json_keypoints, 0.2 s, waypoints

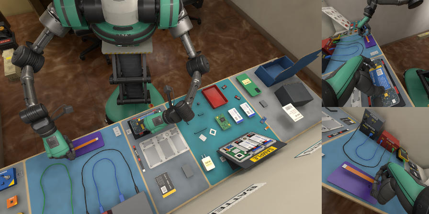R 599 -228 24, -3 9 -100, 94 35 1, 2, tips 18 34 106, 19 57 108, 6 45 64, -10 43 57, -22 42 52. L 486 94 45, -38 -16 -91, -39 92 -1, 43, tips 17 -6 125, 17 -84 126, 6 -44 63, -10 -43 57, -22 -41 51. Base. Camera 800 84 754, -47 9 -88, 9 99 6
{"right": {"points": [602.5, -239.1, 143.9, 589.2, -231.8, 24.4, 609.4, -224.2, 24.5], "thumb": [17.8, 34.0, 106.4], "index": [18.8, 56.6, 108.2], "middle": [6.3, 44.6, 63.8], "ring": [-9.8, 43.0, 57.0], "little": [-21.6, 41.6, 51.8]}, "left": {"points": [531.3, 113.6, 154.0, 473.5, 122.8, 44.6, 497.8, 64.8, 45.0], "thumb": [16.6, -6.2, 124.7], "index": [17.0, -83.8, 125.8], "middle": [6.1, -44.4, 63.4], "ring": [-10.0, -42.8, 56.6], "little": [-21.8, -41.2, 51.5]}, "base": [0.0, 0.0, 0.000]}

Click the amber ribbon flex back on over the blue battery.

{"right": {"points": [603.6, -239.0, 143.2, 590.9, -231.4, 23.7, 609.6, -224.3, 23.8], "thumb": [18.3, 38.9, 103.7], "index": [19.5, 52.5, 106.0], "middle": [6.3, 44.6, 63.9], "ring": [-9.9, 43.0, 57.0], "little": [-21.3, 41.5, 51.6]}, "left": {"points": [530.5, 113.4, 142.5, 475.1, 116.2, 33.5, 493.6, 72.0, 33.5], "thumb": [17.2, -36.1, 120.7], "index": [18.0, -54.9, 120.5], "middle": [6.1, -44.4, 63.3], "ring": [-10.1, -43.0, 56.5], "little": [-21.3, -41.7, 52.1]}, "base": [0.1, -0.1, 0.000]}
